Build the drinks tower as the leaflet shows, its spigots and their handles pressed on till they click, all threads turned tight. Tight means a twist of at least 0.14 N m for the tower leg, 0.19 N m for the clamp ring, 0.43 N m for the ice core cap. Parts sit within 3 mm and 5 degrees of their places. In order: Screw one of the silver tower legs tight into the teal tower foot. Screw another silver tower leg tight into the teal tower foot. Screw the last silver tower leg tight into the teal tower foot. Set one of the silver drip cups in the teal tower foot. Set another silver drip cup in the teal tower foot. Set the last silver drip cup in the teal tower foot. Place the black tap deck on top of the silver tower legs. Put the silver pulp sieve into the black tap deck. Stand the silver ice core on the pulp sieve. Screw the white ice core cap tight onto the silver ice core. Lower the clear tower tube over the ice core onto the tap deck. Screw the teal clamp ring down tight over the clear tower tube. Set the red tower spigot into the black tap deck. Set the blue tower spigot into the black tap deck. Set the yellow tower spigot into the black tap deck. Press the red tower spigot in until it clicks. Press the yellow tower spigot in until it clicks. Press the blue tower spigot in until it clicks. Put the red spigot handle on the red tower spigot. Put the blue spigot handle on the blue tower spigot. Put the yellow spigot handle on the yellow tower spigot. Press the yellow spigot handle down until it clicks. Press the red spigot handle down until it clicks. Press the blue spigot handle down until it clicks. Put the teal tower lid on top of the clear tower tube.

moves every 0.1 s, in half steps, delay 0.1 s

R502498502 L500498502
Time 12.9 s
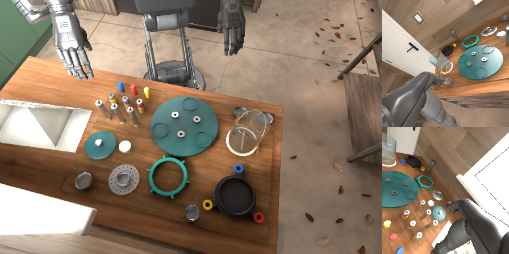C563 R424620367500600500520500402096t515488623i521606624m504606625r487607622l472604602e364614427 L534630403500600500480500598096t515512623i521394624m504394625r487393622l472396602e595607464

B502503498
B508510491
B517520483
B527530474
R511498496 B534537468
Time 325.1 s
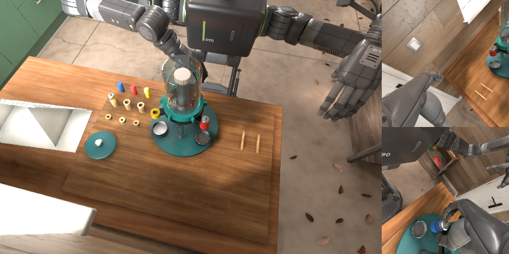C563 R504641368499598482600500493042t515518624i524576626m506575625r490541566l478540558e414599414 L592605327500600500549500587096t515522618i521384618m504384619r488383615l472387596e651614372

R500446512l501499501
R494426521502510500500e502470523
R484422536504522499500e497466544
R466448549504534499500
R445484564504540499500
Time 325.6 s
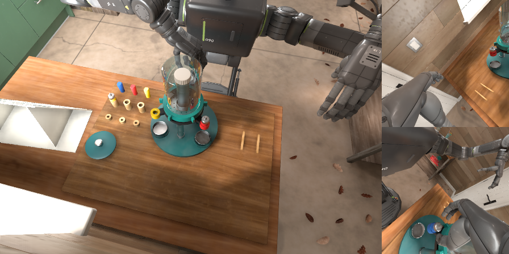C563 R502628372498599484599499484042t515518624i524576626m506575625r490541566l479539560e414594418 L592605327500600500549500587096t515522618i521384618m504384619r488383615l472387596e651614372

R425518559504542499500
R412534544506542499500
R405540521507542497500
R404542504507542497500
R404540490506540499500
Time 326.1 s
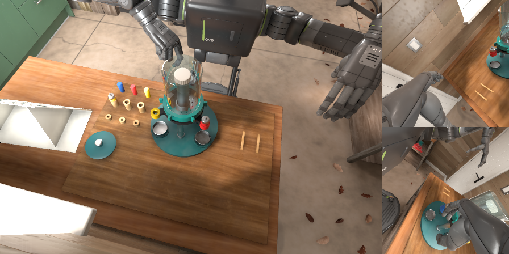C563 R485632382495599489589499454042t515518624i524576626m506575625r490541566l479539560e404604440 L592605327500600500549500587096t515522618i521384618m504384619r488383615l472387596e651614372

R404538480504540499500
R403538474504542499500
R401540474505542497500
R401538474503542496500
R403538476503542496500
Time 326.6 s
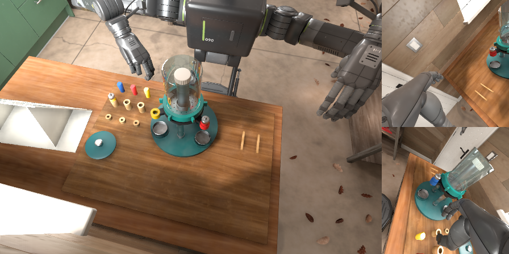C563 R459643376496600496565500424042t515518624i524576626m506575625r490541566l479539560e401619453 L592605327500600500549500587096t515522618i521384618m504384619r488383615l472387596e651614372

R404540480503542496500
R404540482503542496500
R403540484503542496500
R407538487501540496500
R420534491500534498500
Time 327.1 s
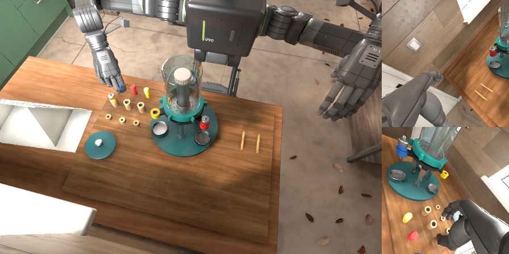C563 R436653371499600500535500406042t515518624i524576626m506575625r490541566l479539560e401627463 L592605327500600500549500587096t515522618i521384618m504384619r488383615l472387596e651614372

R438526494500528498500
R462514496500518500500
R484506499
hold
hold
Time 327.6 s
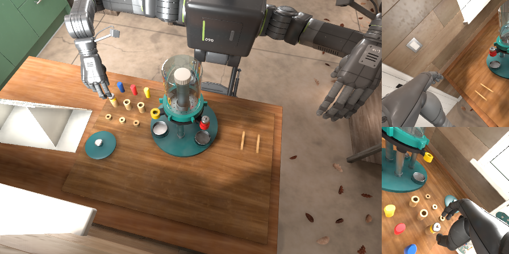C563 R424658369500600500519500402042t515518624i524576626m506575625r490541566l479539560e402629466 L592605327500600500549500587096t515522618i521384618m504384619r488383615l472387596e651614372

hold
hold
hold
R504496501
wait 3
R502522500t500503500i499496500m500498500
R500546498t500505500i499494500m500495500
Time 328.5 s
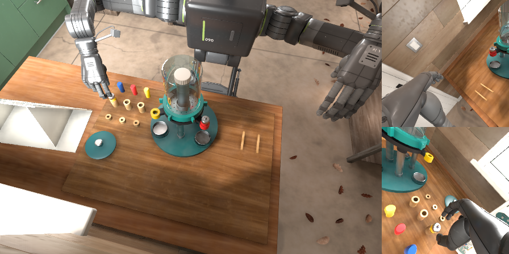C563 R425658369500600500519500402042t515518624i524576626m506575625r490541566l479539560e402629466 L592605327500600500549500587096t515522618i521384618m504384619r488383615l472387596e651614372

R500560500i500494500
R500550502t500504500i500494500m500495500
R502530502t500504500i500494500m500495500
Rt500504500i500494500m500495500
Rt500504500i500494500m500495500
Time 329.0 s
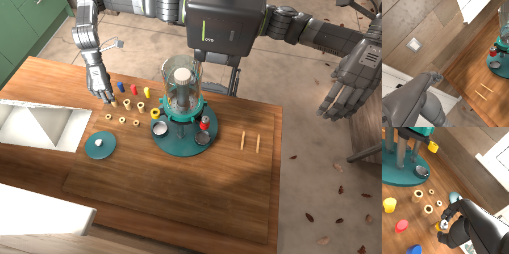C563 R425669369500600500519500402028t515524624i524567626m506568625r490541566l479539560e402630468 L592605327500600500549500587096t515522618i521384618m504384619r488383615l472387596e651614372

Rt500504500i500494500m500495500
Rt500505500i500499499m500495500
Rt500504499i500497499m500499499
Rt501510497i499494498m500497498r500500498l500501498
R502482502t501512496i499492498m500495497r500500497l501500497
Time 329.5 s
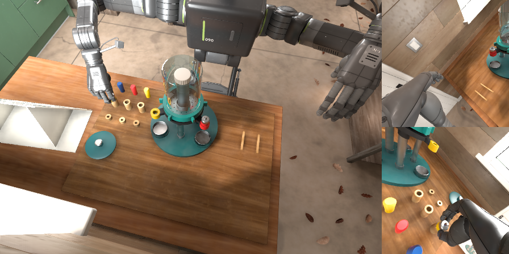C563 R425669369500600500519500402021t515527625i524563626m506564626r490541566l479539560e402630468 L592605327500600500549500587096t515522618i521384618m504384619r488383615l472387596e651614372

R502452502r500500497l501500497
R502418498t501512497i498492498m499494498r500500497l501500497
R507396497500498500500r500500497
R520390487500496500500t502514497i498492498m500493498r500500497l500500498
R538394476500494500500t502516496i499491497r500500497l500500498
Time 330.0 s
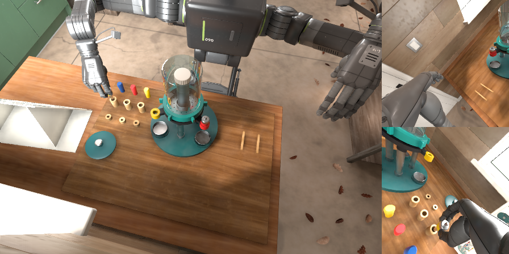C563 R425657369500600500520500402019t514528624i524561626m506563625r490540562l479539555e402628465 L592605327500600500549500587096t515522618i521384618m504384619r488383615l472387596e651614372

R559408463500494500500t503517495i499490497m500493497l500500498
R573422453500494500500r500501497l500501498e499444421
R582434447500494500500e504436415
R584438443500494500500t502517495r500501498l500501499e510432416
R588446444500494500500
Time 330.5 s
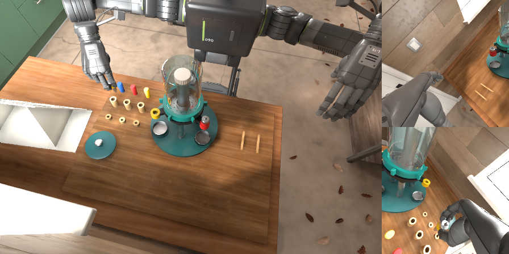C563 R439636360500600500524500403018t515529624i524561626m506563625r490541558l479540552e401617448 L592605327500600500549500587096t515522618i521384618m504384619r488383615l472387596e651614372

R591450442
R593458442500496500500r499501499l500501499
R593464438498494500500
R591480440498494500500e538458419
R584498445498494500500e538466427
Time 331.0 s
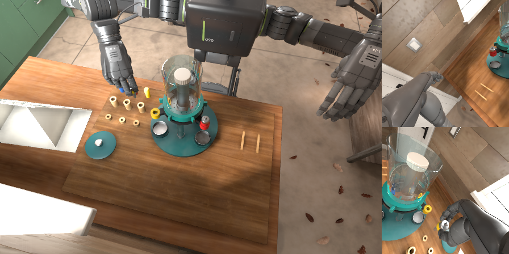C563 R461625346500600500529500404018t515529624i524561626m506563625r490542556l478541551e407602427 L592605327500600500549500587096t515522618i521384618m504384619r488383615l472387596e651614372

R568516458e531478444
R538530476
R515530492498498500500
R502518500
hold
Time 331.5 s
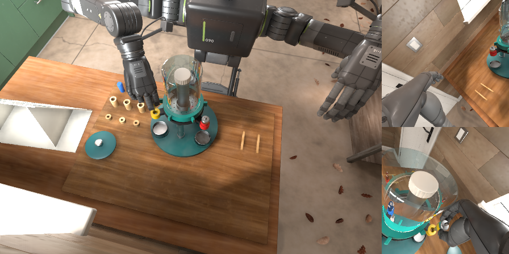C563 R475629337500600500532500405018t515529624i524561626m506563625r490542556l478542551e414598415 L592605327500600500549500587096t515522618i521384618m504384619r488383615l472387596e651614372

hold
hold
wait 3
R497498504
hold
hold
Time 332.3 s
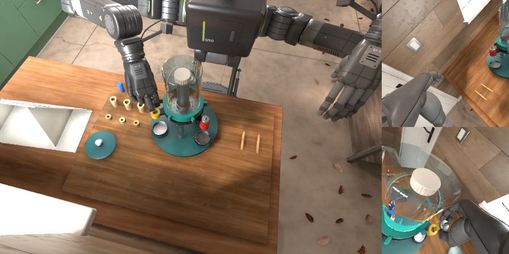C563 R475630337500600499532499405018t515529624i524561626m506563625r490542556l478542551e413599415 L592605327500600500549500587096t515522618i521384618m504384619r488383615l472387596e651614372

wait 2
R500502502502500498500
R500506502504500499500
R500508502t503517495r500501499
R500508502
R500510502
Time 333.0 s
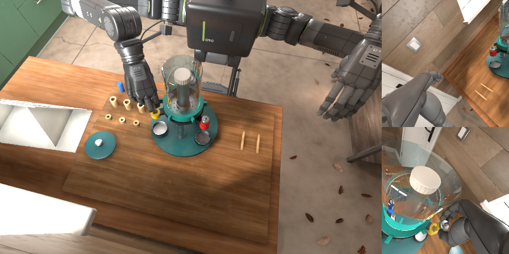C563 R475631337500600501532501405018t515529624i524561626m506563625r490542556l478542551e413599415 L592605327500600500549500587096t515522618i521384618m504384619r488383615l472387596e651614372

R500510502
R500510502
R500510502
R500510502
R499510504
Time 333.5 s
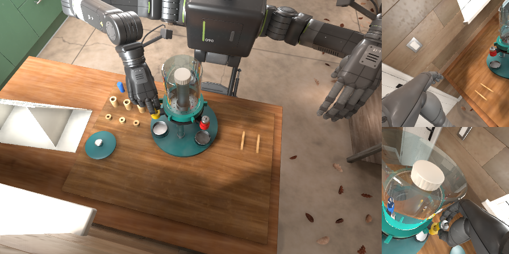C563 R475634337500600501532501405018t515529624i524561626m506563625r490543556l478542551e413601415 L592605327500600500549500587096t515522618i521384618m504384619r488383615l472387596e651614372

R499508504
R500508502
R500510502
R500510502
R500510502i497489496
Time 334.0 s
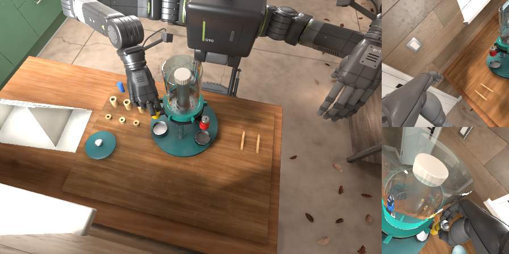C563 R475637337500600501532501405018t515529624i525561626m506563625r490543556l478542551e412602415 L592605327500600500549500587096t515522618i521384618m504384619r488383615l472387596e651614372

R500510502
R499510504
R497510504
R498510502
R500510502
